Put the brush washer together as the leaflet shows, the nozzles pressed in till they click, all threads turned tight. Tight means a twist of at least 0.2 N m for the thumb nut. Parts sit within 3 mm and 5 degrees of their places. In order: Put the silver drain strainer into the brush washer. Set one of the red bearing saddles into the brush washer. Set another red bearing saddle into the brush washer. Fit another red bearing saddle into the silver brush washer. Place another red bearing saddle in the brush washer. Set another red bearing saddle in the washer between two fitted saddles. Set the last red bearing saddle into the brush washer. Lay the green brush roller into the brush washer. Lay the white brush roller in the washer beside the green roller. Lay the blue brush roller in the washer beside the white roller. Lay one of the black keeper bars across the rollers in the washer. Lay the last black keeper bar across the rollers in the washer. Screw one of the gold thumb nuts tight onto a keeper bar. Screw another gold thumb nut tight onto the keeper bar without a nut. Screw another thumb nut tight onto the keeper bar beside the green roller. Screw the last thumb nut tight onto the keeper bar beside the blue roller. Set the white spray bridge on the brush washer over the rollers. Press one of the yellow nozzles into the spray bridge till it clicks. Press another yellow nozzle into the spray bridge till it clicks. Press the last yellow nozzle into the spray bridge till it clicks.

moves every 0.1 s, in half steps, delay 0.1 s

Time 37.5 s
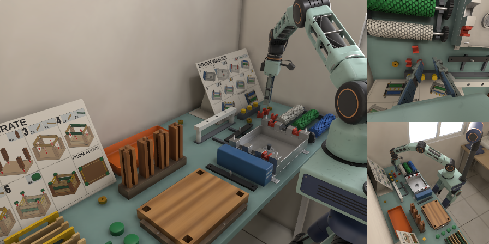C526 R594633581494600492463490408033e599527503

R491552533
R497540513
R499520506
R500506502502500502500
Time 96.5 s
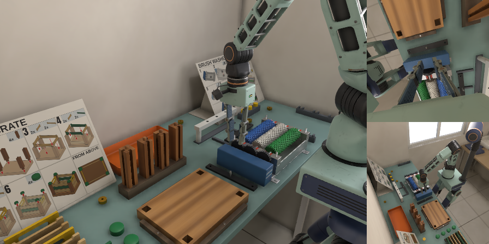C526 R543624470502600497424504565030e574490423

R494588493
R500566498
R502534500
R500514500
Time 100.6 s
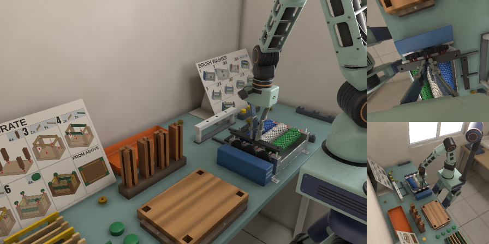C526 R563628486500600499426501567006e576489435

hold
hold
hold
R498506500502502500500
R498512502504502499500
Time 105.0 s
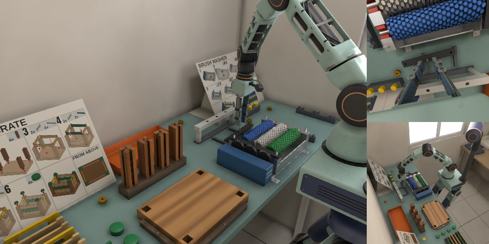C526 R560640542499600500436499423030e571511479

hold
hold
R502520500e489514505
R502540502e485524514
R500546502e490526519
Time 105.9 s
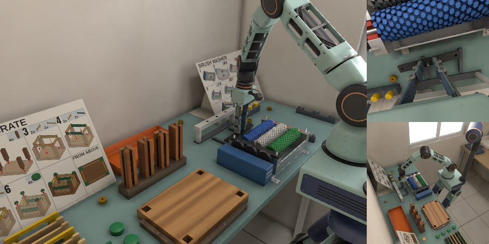C526 R560650542499600500436499423029e569516483

R500500500500500500470
hold
R500500500
hold
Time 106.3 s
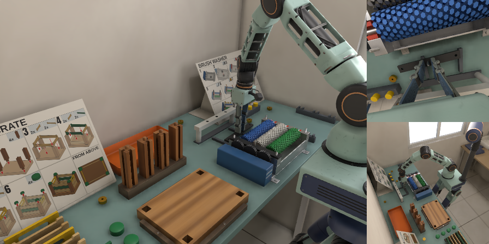C526 R560650542499600500436499423015e569516483

hold
hold
hold
hold
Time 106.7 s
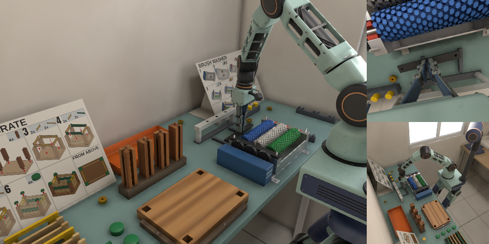C526 R560650542499600500436499423006e569516483

R500488500
R500474500
R500454500
R500436500
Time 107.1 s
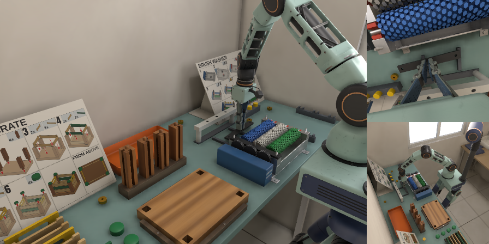C526 R560646542499600500436499423006e569515481

R502414500
R508400498500506498500
R527414492500526498500
R548440487500550500500
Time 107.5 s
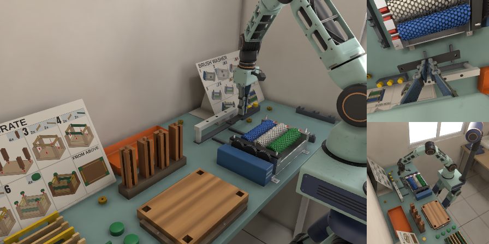C526 R561627542500600500433500426006e573505474

R566466483500574500500
R580484480498588500500
R585496479498592500500
R589498478500594498500
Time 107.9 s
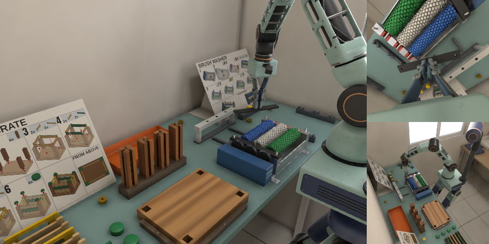C526 R577620537499600500403499475006e577499467

R587498478500594498500e502494489
R585500477500592498500e499498494
R575506479500586498500e497502503
R564514484500576500500e494508510
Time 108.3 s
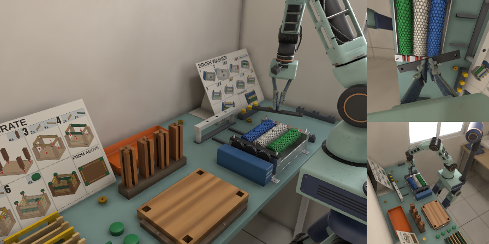C526 R596620532499600500411499545006e579497465

R541530491500544500500e492516520
R521542495500514498500e495518526
R507532496
R502514500
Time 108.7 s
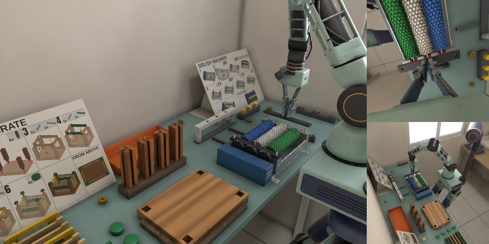C526 R604627530500600499427500568006e578500469

R498504500
hold
hold
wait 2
R500504500
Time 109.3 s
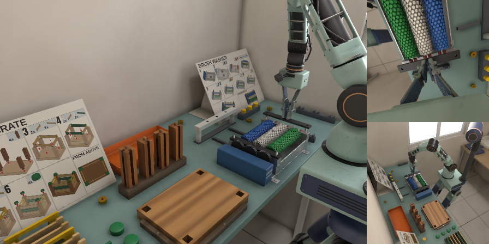C526 R603628530500600500426500568006e578500470

R498510502502498500500
R498516502
R500518500
R500522498
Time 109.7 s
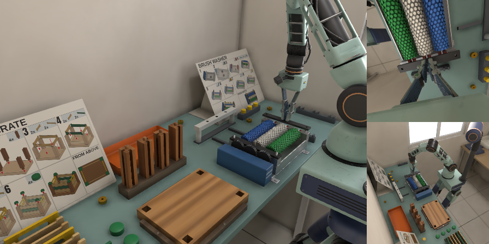C526 R603631531500600500426500567006e577501471

R500520500
R500512500
hold
hold
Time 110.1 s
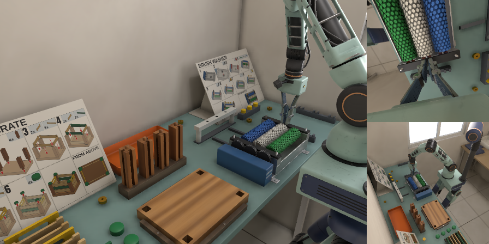C526 R603634531500600501426500567006e577503473

R500502500500500500517
hold
hold
hold
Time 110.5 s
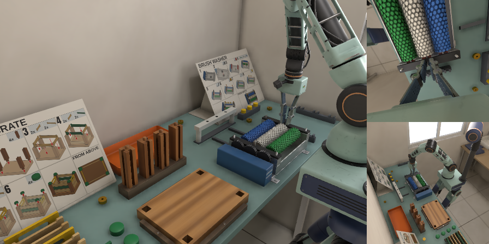C526 R603634531500600501426500567012e577503474

hold
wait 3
R500488500
R500474500
R500468500
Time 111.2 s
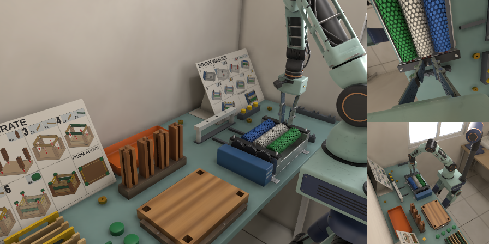C526 R603634531500600501426500567024e577502473

R498468500500500500520
R494458508
R487448517500496500500
R474464541500474500500
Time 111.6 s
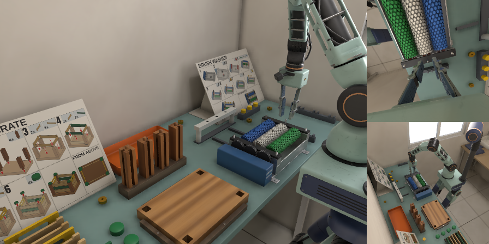C526 R603626531500600501426499567035e578499468

R461492564498450500500
R449514583498438500500
R444522588500436500500e487550560
R442524591500436502500e487556560
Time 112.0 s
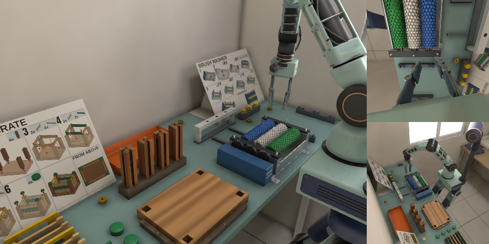C526 R595622544500600500409500540044e578503474

R442526589500438502500
R443530586500438502500
R448536581502440502500
R459556564502454502500
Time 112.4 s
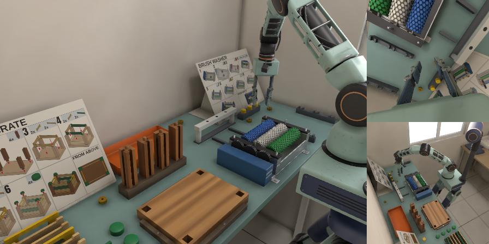C526 R582628564499600499400499493044e576516488

R471572545502472502500
R485572524502486502500
R495558507
R500534500
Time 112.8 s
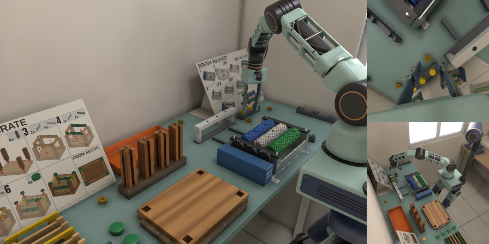C526 R576641574499600499405499469044e576530498

R502514500
R502504500
R500502500
hold
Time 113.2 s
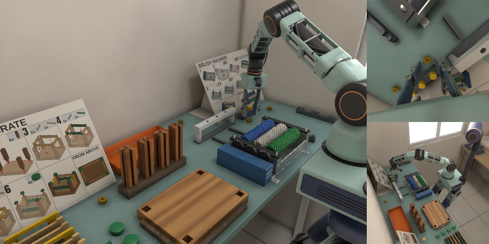C526 R576646574499600500405499469044e576532499

hold
hold
R502518500500504500500
R502534502500508500500
R502536502
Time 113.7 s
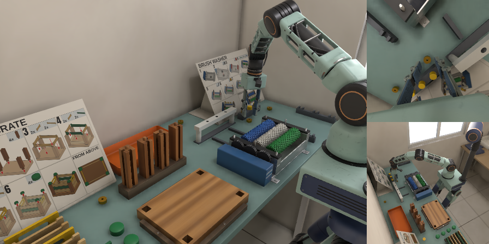C526 R576646574499600500405499469044e576533499

R502526500500502500500
R500514500
hold
R500500500
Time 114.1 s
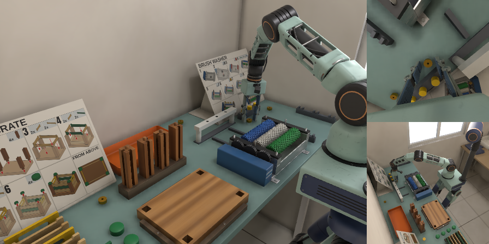C526 R576653574499600499404499473044e576537501

R500500500500500500460
R500500500500500500460
R500500500500500500460
R500498500500500500464
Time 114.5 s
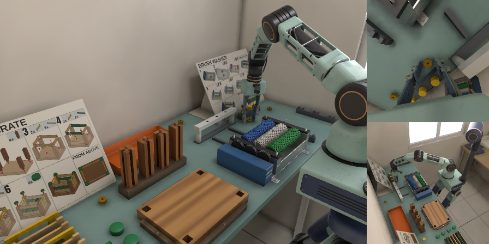C526 R576654575499600500404499473036e576537501

hold
hold
R500500500
hold
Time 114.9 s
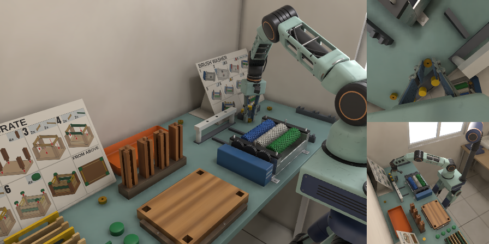C526 R576653575499600499404499473024e576537501

hold
R500488500
R500474500
R500452500
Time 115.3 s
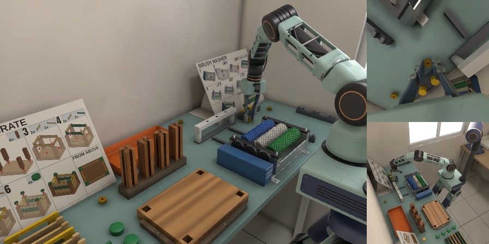C526 R576652575499600500404499473024e576536500

R502432498
R506408492e500450471
R515398482500494500500
R525418466500460500500
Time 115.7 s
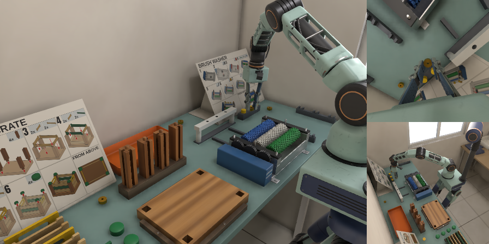C526 R577638574499600500404499473024e576528496

R538450449498422498500
R549472436498406498500
R555482426498402500500
R558484421500400500500
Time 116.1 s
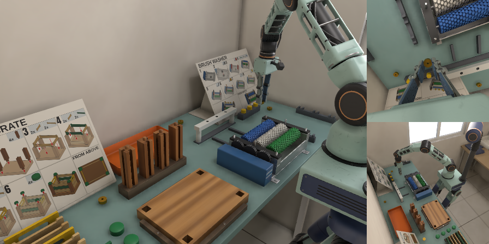C526 R585625563499600500428499431024e583512487

R560484421500398500500
R558484421498400500500
R558486421498400498500e551454452
R559486423500400498500e546458449
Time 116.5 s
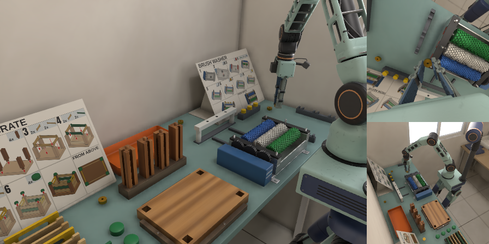C526 R599621544499600500506500400024e597498476

R558484421500400500500e549462446
R558484421498400500500
R557488424498402500500
R549508434500410500500
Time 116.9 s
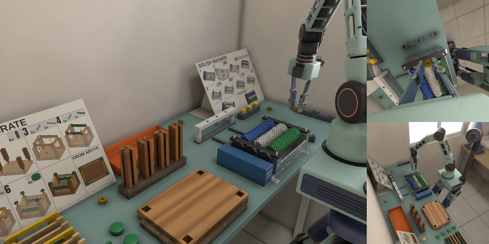C526 R610618528499600500566501425024e608489464

R539528446500426500500
R524544468498456498500
R510548488e513514530
R503534497e513512524
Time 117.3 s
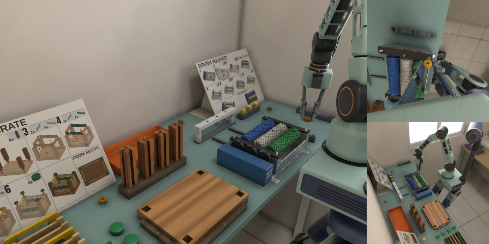C526 R619625516499600499595501470024e613487460

R502514500e512504510
R500504500e509500504
R500504500e506500501
R500502500
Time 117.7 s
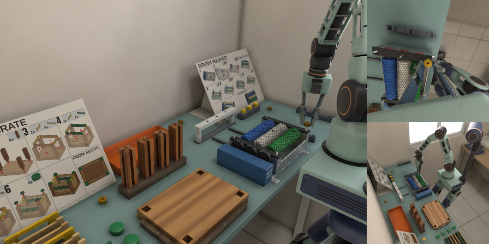C526 R620628516499600499595500470024e616489464

hold
hold
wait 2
R500504498504500499500
R498510498505500497500
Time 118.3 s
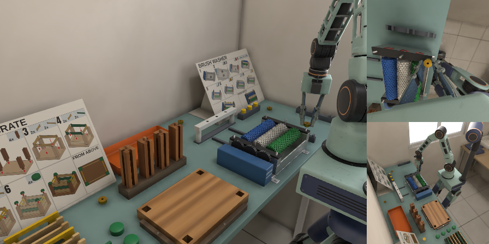C526 R619629516499600500595501470024e616489464

R498514498e506504509
R500516498e513506513
R502512500
hold
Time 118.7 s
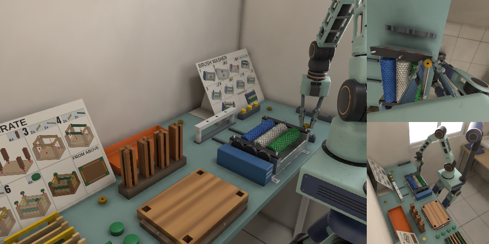C526 R619630516501600502595500470024e617489464

hold
R502496500
R502482500
hold
hold
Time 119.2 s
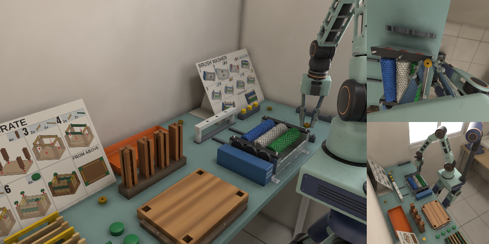C526 R619630516501600501595500470024e617488463

hold
hold
R500500500
hold
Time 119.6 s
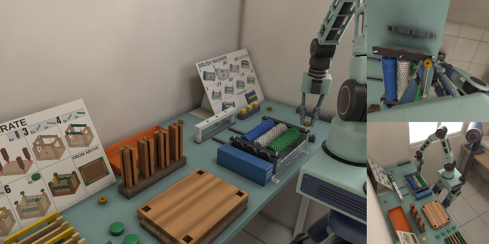C526 R619628516501600501595500470024e617488462

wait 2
R500504500
R500510500
R500512500
R500510500
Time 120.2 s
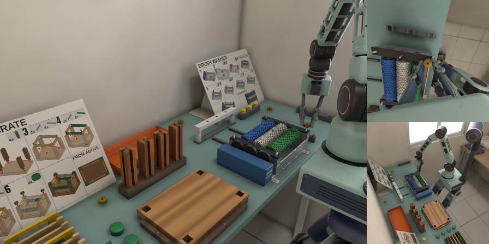C526 R619630516501600501595500470024e618489463

R500510500
R500512500
R500510500
hold
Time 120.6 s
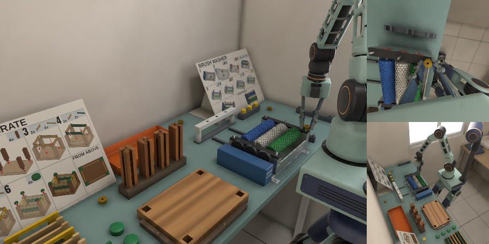C526 R620632516501600501595500470024e618490465

hold
R500502500500538500500
R500502500502576500500
R500502500502594500500
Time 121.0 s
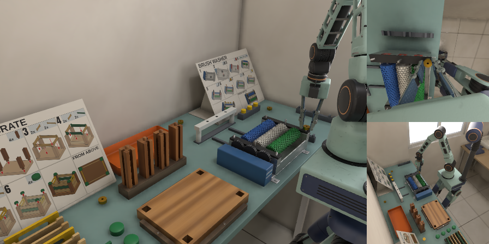C526 R620632516501600501588500452024e617490466

R500502500502602502500
R500500500500606502500
R500500500502606502500
R500500500502606502500
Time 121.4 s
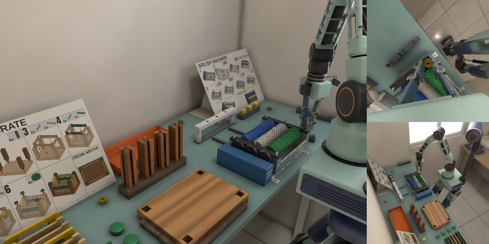C526 R619632516501600501529501404024e612490466

R500500500502604502500
R500500500502604502500
R500500500502604502500
R502500500502604502500
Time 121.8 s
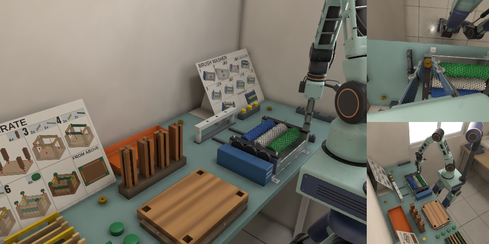C526 R619632516501600501452501412024e606490467

R502500500502604502500
R502500500502604502500
R502500500502602500500
R502500500502604500500
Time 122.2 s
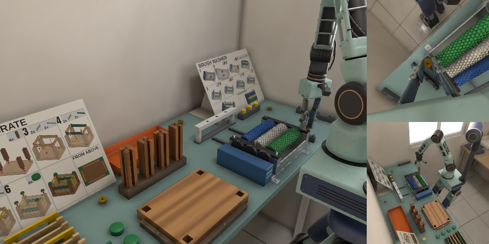C526 R619632516501600501407501463024e601491467

R502500502502602502500
R502500502502594502500
R502500502502578500500
R502500502502544500500
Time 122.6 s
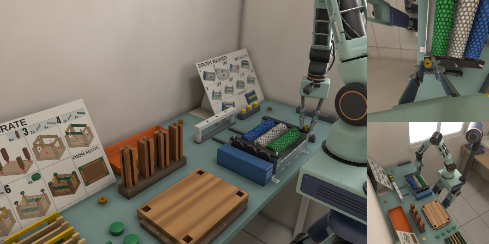C526 R619632516501600501411500545024e595493468

R502500502502514500500
hold
hold
R500500500502536502500
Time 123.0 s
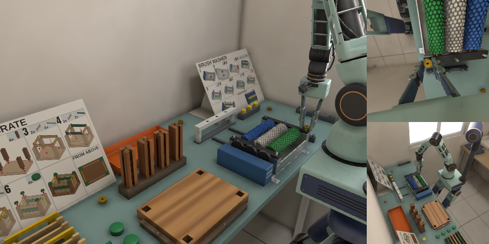C526 R619632516501600501417500556024e593494468

R500500500502576502500e469510501
R500500500502594502500
R500500500502600502500
R500500500502602502500
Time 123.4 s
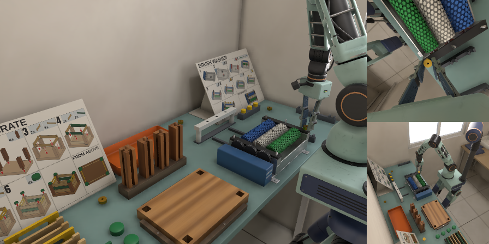C526 R619632516501600501460499592024e587496469

R500500500502604502500
R500500500504604501500
R500500500504604501500
R500500500504602501500
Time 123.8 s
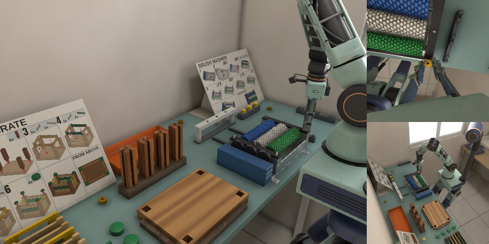C526 R619632516500600501538499592024e579500470

R500500500502604500500e448534504
R500500500502604500500
R500500500502604500500
R500500500502602502500
